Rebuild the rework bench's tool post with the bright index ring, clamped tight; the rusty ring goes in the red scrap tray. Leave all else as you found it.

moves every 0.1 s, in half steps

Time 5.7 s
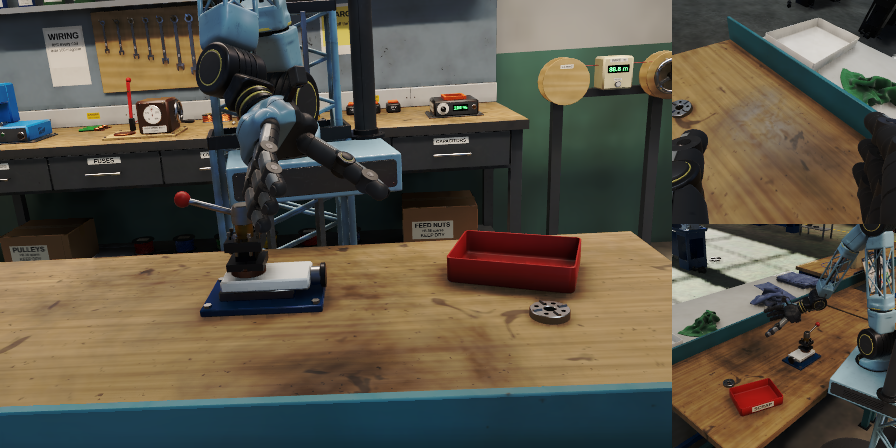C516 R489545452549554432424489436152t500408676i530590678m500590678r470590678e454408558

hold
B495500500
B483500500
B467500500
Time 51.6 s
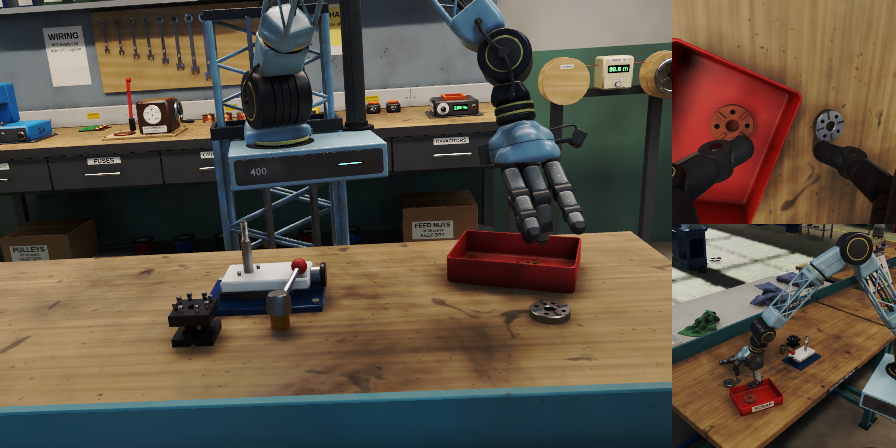C516 R569575484510595471491472405058t500458667i530622659m500540669r470625657e495429556

R497504474508536498500
R500502475508536498500
R500502475510536497500
R499502473510536497500
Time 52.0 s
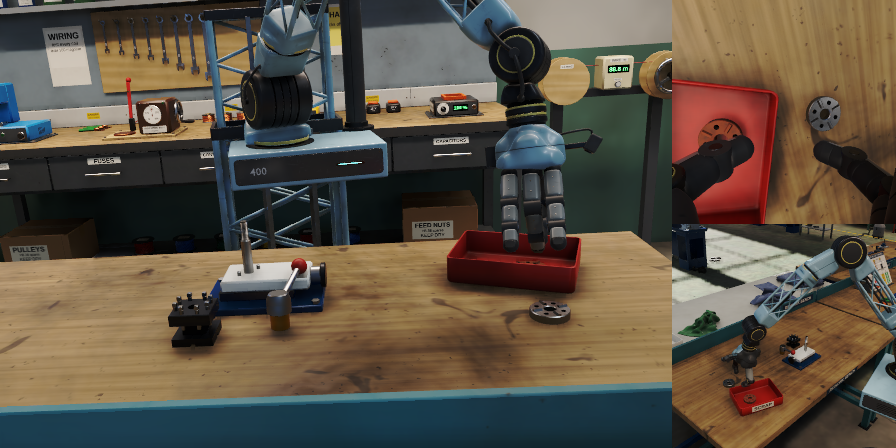C516 R568575479505597476465479409058t500458667i530622659m500540669r470625657e498433552

R499504473508536498500
R500504475508536498500
R500502475510536497500
R497502474510536497500e502520474
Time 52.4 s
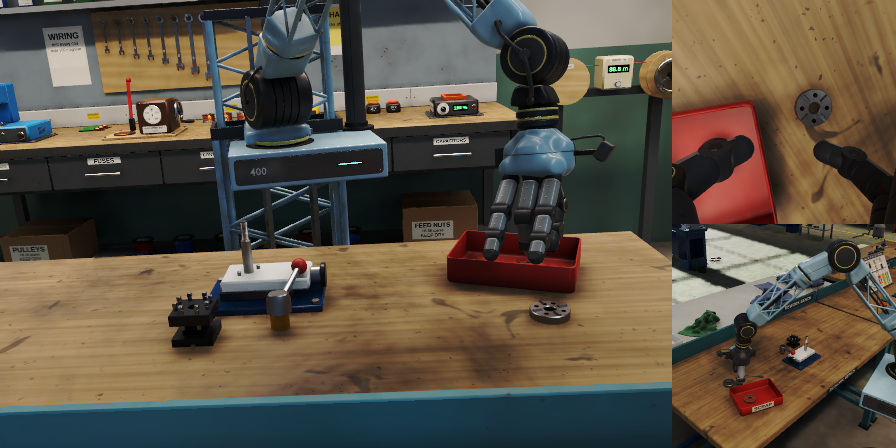C516 R568576473501598482441486421058t500458667i530622659m500540669r470625657e500437548

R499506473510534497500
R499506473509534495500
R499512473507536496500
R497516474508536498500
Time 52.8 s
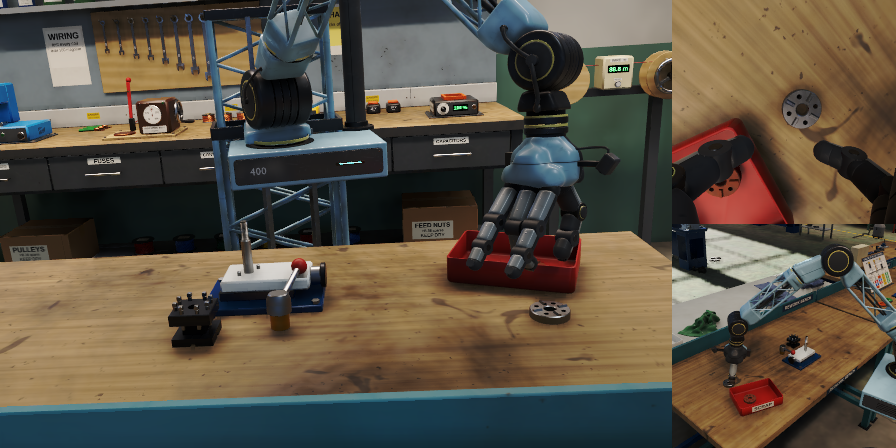C516 R568577468500599488424492436058t500458667i530622659m500540669r470625657e502442543

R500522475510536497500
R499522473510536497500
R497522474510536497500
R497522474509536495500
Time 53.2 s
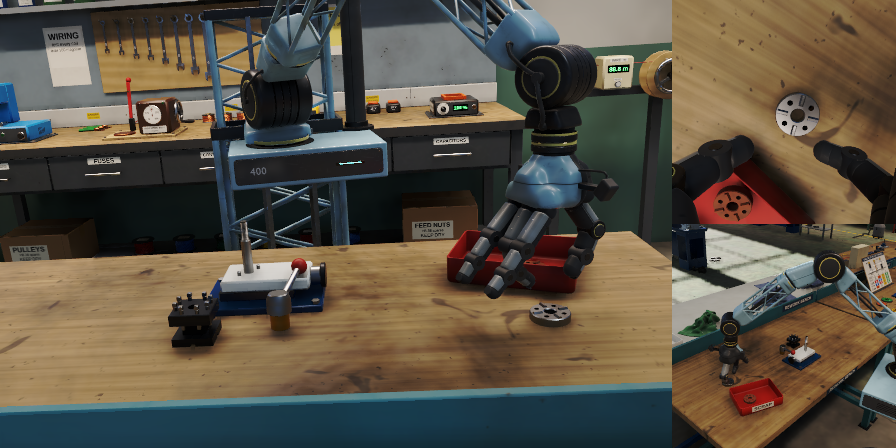C516 R568582463499600495409498459058t500458667i530622659m500540669r470625657e504449537

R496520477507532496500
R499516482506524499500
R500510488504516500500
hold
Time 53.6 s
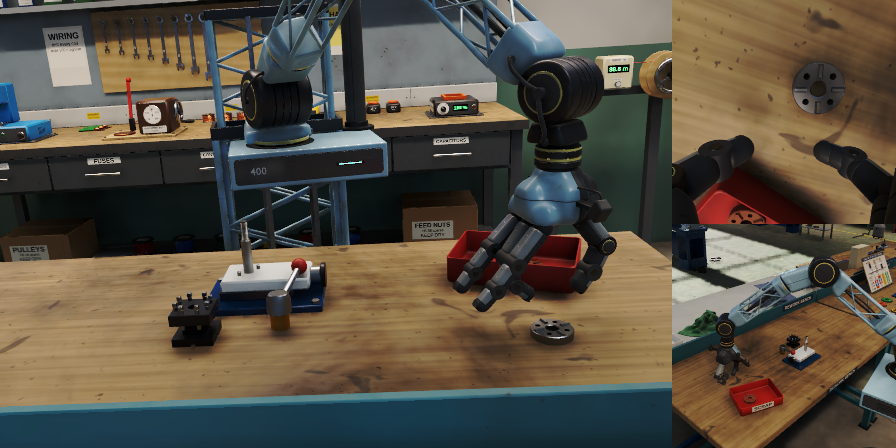C516 R568586459501600501403501477058t500458667i530622659m500540669r470625657e506454534

hold
hold
hold
R494498481
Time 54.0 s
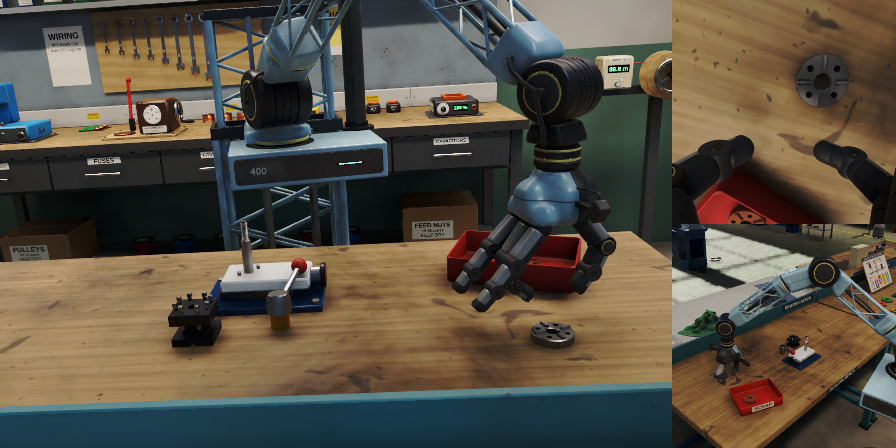C516 R568586459501600500403501477058t500458667i530622659m500540669r470625657e506454533

R488494461499496498500
R481494440500494500500
R478494430500494500500e482536464
R481500437500496500500
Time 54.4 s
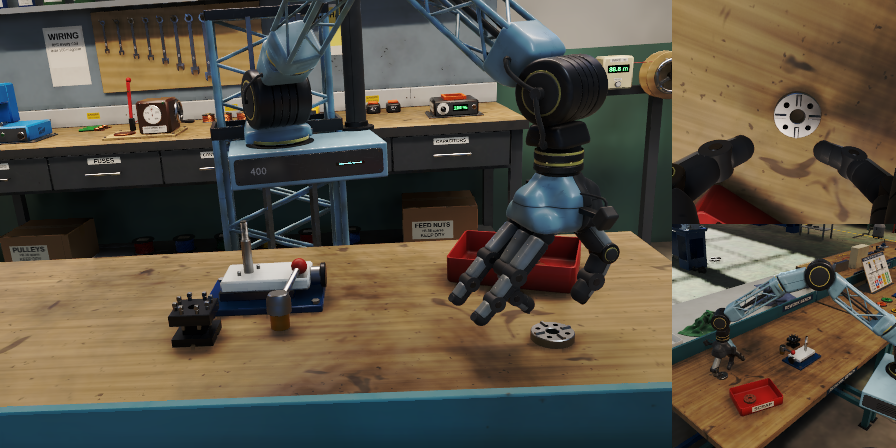C516 R564585446501600500404501474058t500458667i530622659m500540669r470625657e503459528

R484504454500496500500
R495502478
hold
hold
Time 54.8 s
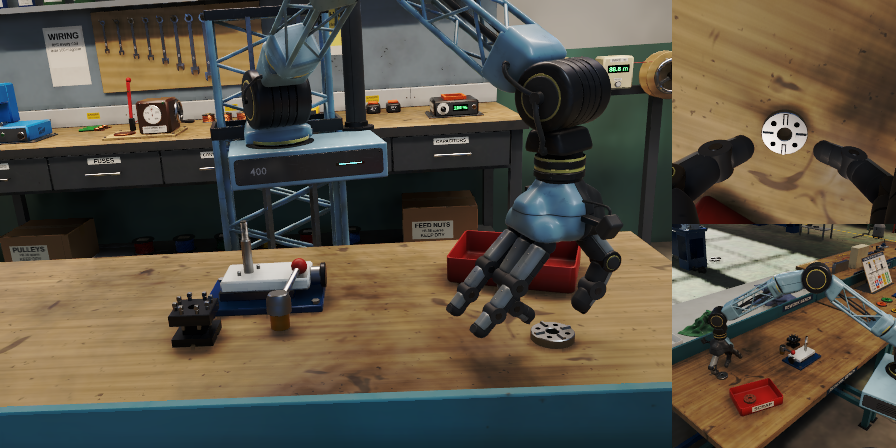C516 R563585441501600501404501472058t500458667i530622659m500540669r470625657e502463525

R498500501
R498504501
R498522501
R498540501
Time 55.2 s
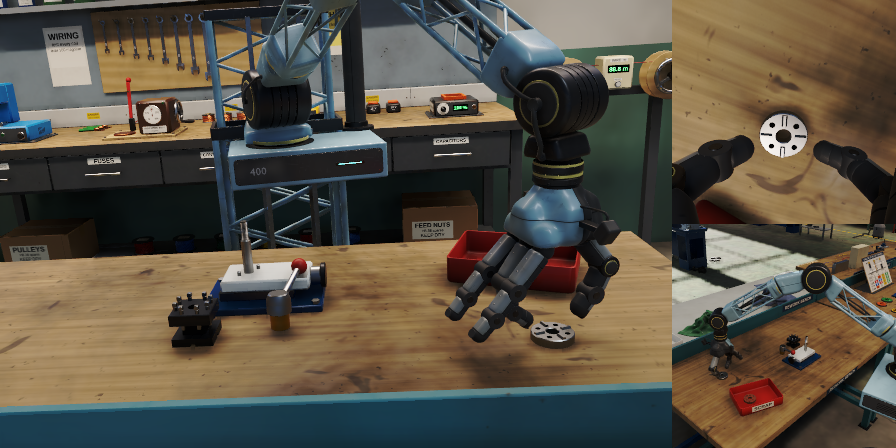C516 R562588442501600501404501472058t500458667i530622659m500540669r470625657e503464524

R500540500
R500526500t500501497i500502498m500499497
R501514502t500502499m500497499r500499501
R500510500t500501498m500499498r500500499
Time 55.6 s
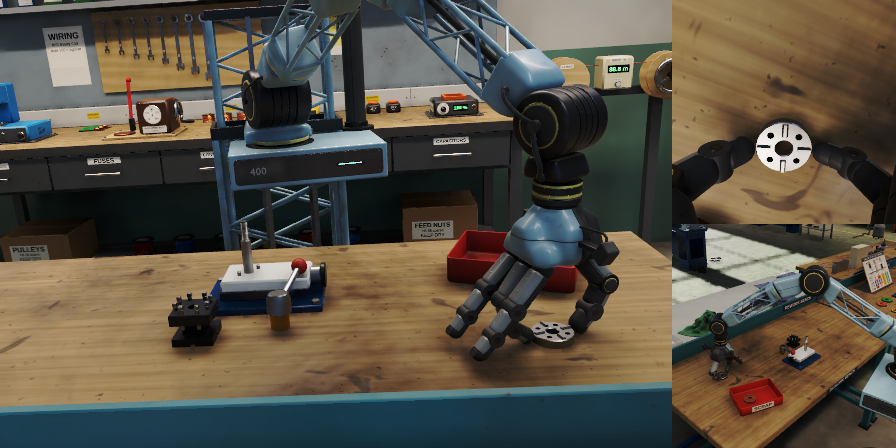C516 R562593442501600500404501472055t500460665i530621660m500538667r470624657e504467523

R500508500t500502499m500498500r500499500
R497510499t500504500i500501499m500492498r500496503
R497510499t500511499i500498502m500482495
R500510500500500500500t500517496i500495504m500474490r500495505
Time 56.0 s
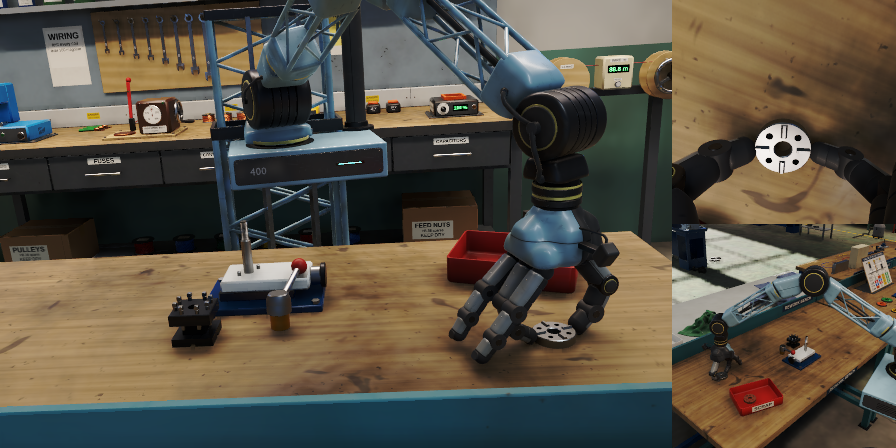C516 R563594442501600500404502472050t500461664i530619662m500535666r470621660e504467523

Rt500519495i500493505m500473489r500492506
Rt500520494i500492506m500472488r500492506
R496510500t500521494i500492505m500470488r500492506
Rt500521492i500492505m500470485r500492505
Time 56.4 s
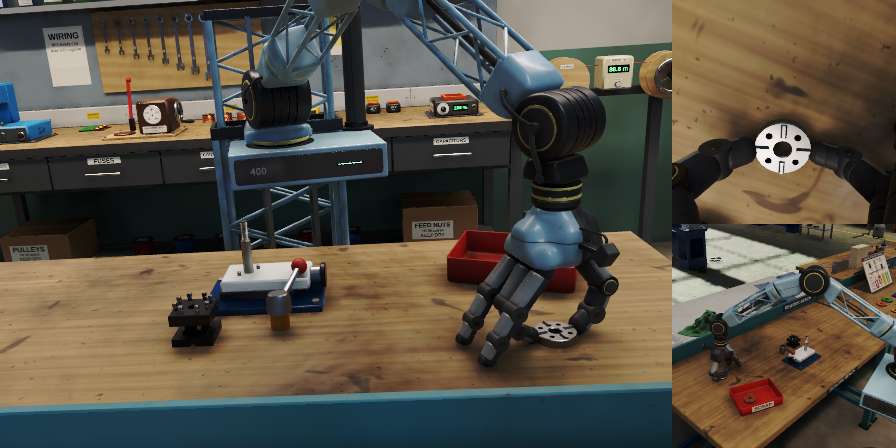C516 R563594442502600500404502472048t500462664i530612667m500533665r470613666e503467523

R496508500t500521491i500492505r500492505
R497506499t500522491i500492505r500492505
R500500500i500492505r500492505
R500496500i500492505r500492505
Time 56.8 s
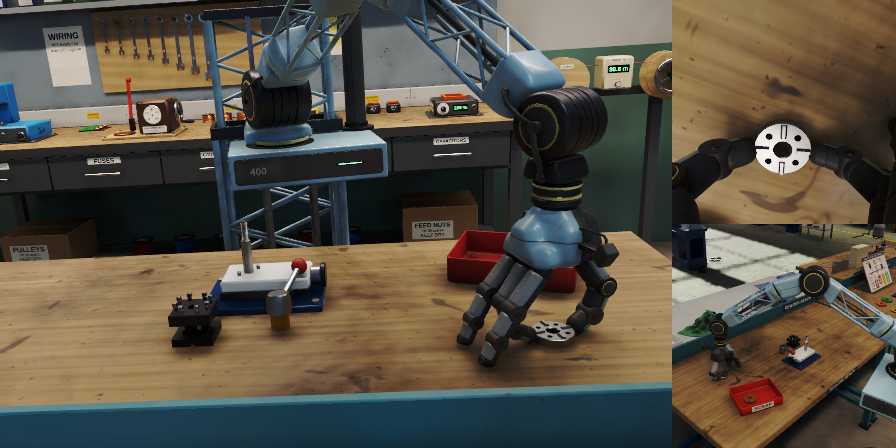C516 R562593441500600500404500472048t500462663i530608670m500533665r470607670e504467523

R501488502i500492505r500492505
R501482502i500493504r500492505
R500472500i500495503r500492504
R499464498
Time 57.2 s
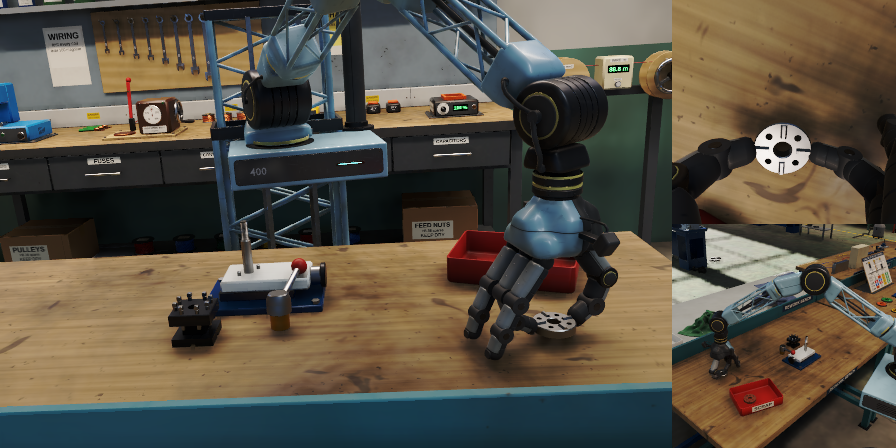C516 R562589442501600500404501472048t500462663i530601674m500533665r470598675e503465524

R499460498i500497501m500471486
R500464500i500499500r500498501
R500478500i500499500
Ri500497501
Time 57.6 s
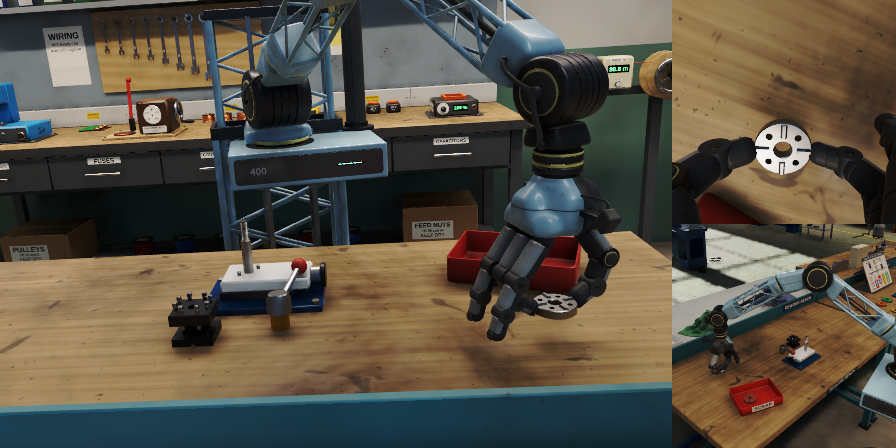C516 R562584442501600500404501472048t500462663i530598675m500534665r470595676e503462526

hold
hold
R475490512500502500500
R447482524500504500500e461454517
R421470535499506498500e446436527
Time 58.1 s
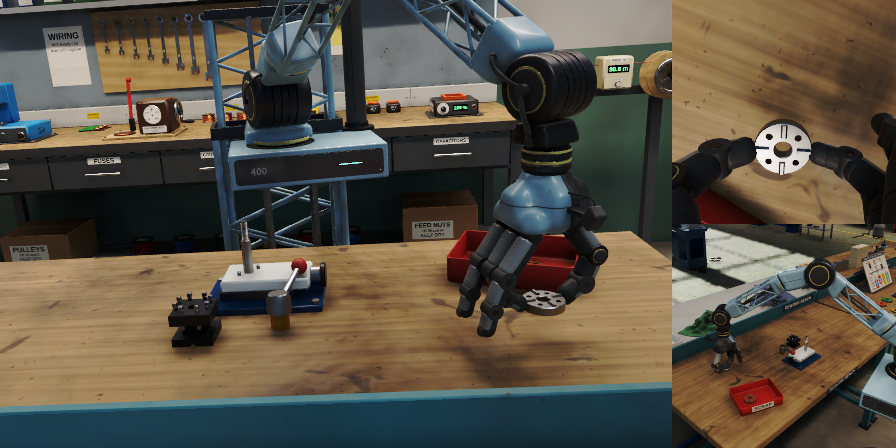C516 R557582444501600500404501473048t500462663i530596676m500534665r470595676e499457527

R406466540500508500500e442430536
R402466545500508500500e443430541
R402464545500508500500e444434544
R402464545501508502500e447438545
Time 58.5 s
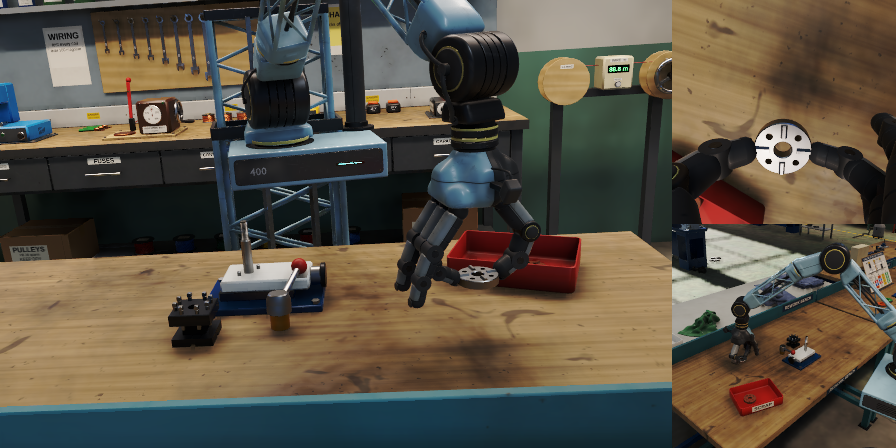C516 R539576452502600499402501478048t500462663i530596676m500534665r470595676e487442536

R402466545501508502500
R403466544500508500500
R402466545502508499500
R401464543503508501500
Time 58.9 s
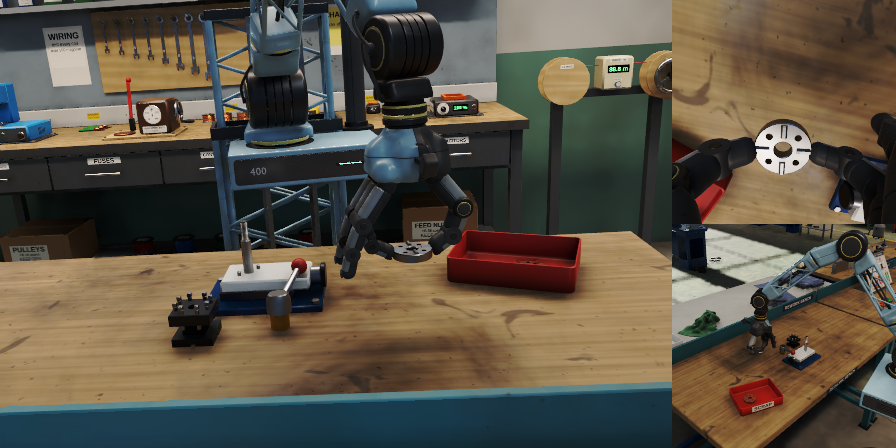C516 R516568462502600498401502485048t500462663i530596676m500534665r470595676e475430547

R401466543501510502500
R403466544501510502500
R402466545501508502500
R401466543501508502500
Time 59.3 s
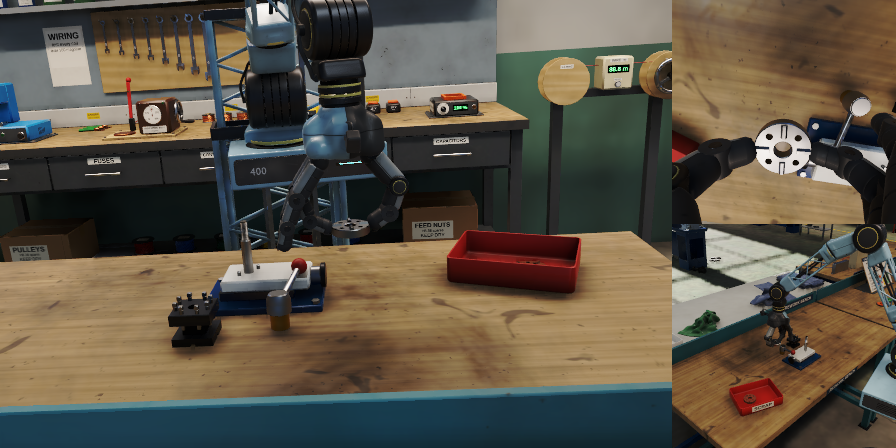C516 R495561472501600498400501492048t500462663i530596676m500534665r470595676e467421560

R401468543500508500500
R402474545502508499500e458474553
R400484546503508501500
R397494545501508502500
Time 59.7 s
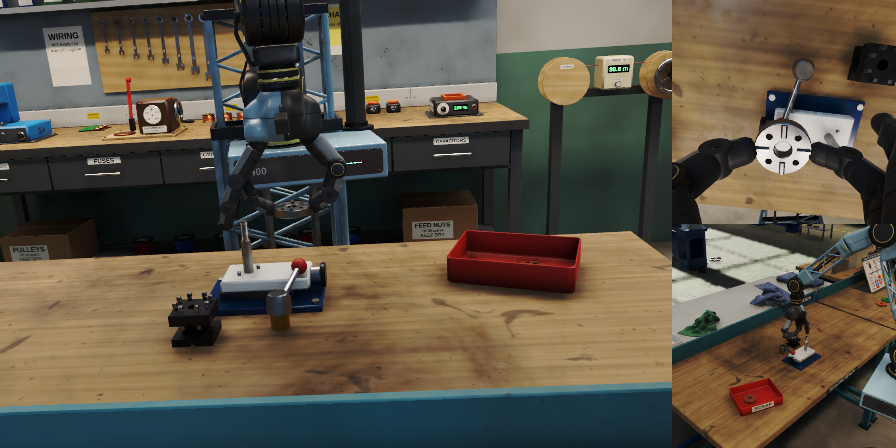C516 R473556482502600498400502498048t500462663i530596676m500534665r470595676e458415572

R403502544501508502500
R420512537500506500500
R442518527500504500500
R468510513
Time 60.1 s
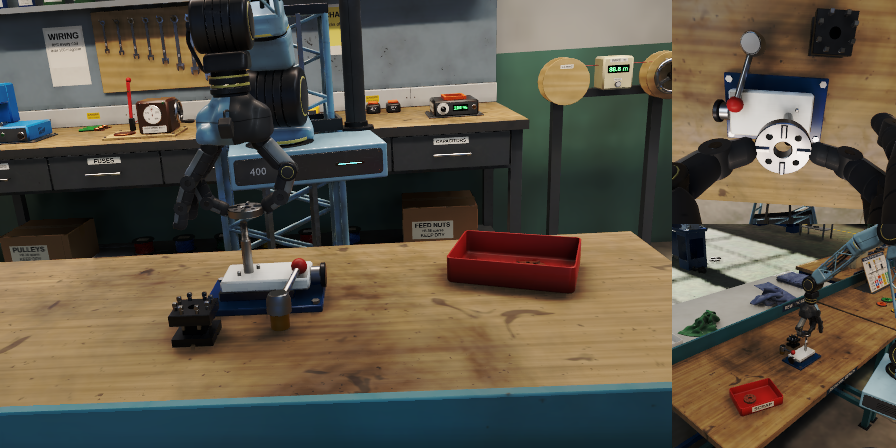C516 R456559489502600498400502502048t500462663i530596676m500534665r470595676e454413577

R489502504501502502500
R500498500
hold
hold
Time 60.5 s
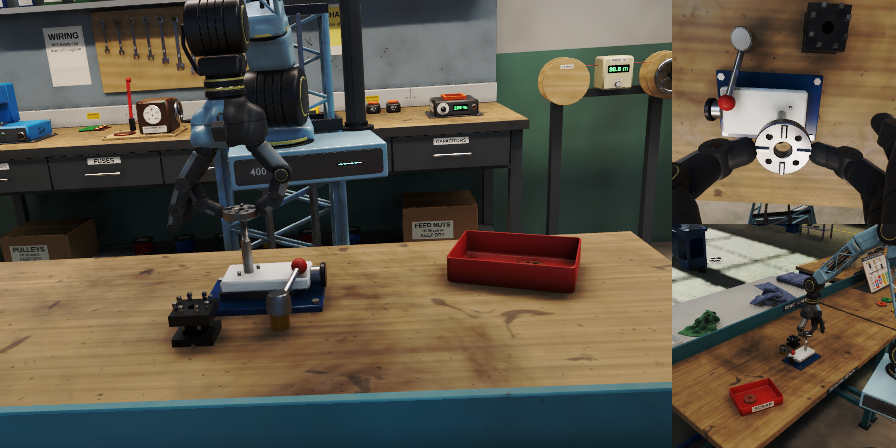C516 R454559490501600498400501503048t500462663i530596676m500534665r470595676e454413577

hold
R504510500501498502500
R507522501
R506540499
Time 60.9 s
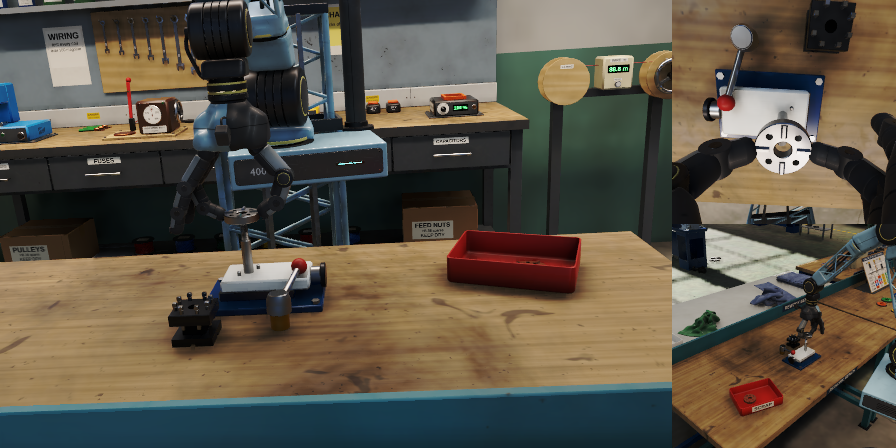C516 R455561490500600498400501502048t500462663i530596676m500534665r470595676e454413575

R502554499
R500566500
R501570502
R501558502
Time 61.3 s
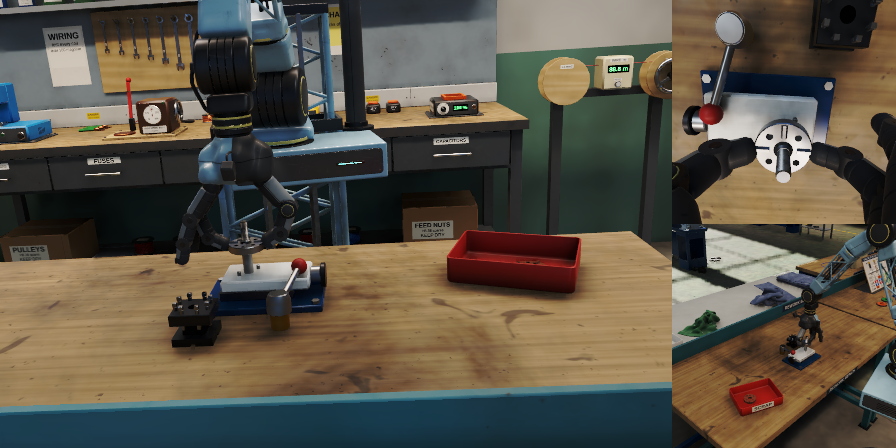C516 R455575490500600499400500502048t500462663i530596676m500534665r470595676e454418565

R498544501
R498530501
R500522500t500516494i500499500m500477491
R501512502t500506498m500492498
